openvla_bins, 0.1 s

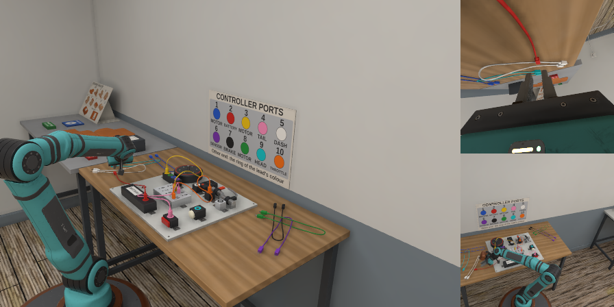R -555 61 1747, -39 40 83, -87 15 -48, 19. Base. Camera 725, 3 -94 -33

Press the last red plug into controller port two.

127 130 130 128 128 128 44 128 128 128
